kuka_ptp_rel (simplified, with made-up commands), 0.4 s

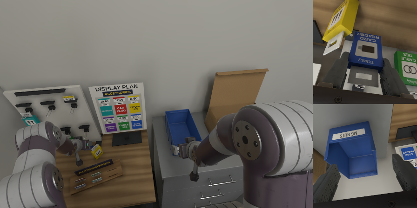R joints 0 -13 36 139 0 -20 0, 370 -188 1049, 61 0 -80, 0 100 0, 94. L joints 20 49 37 72 -43 -17 26, 584 334 854, 59 1 -81, -1 100 0, 55. Torso joints 766. Base. Camera 25 -11 1648, 73 -10 -68, -14 -99 0

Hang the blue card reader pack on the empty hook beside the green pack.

R: PTP_REL {A1 0.03, A2 0.29, A3 -0.10, A4 0.06, A5 -0.05, A6 -0.24, A7 0.03}
L: PTP_REL {A1 -0.36, A2 0.77, A3 -4.18, A4 2.04, A5 -5.82, A6 1.80, A7 6.38}
L: GRIP(52.9)
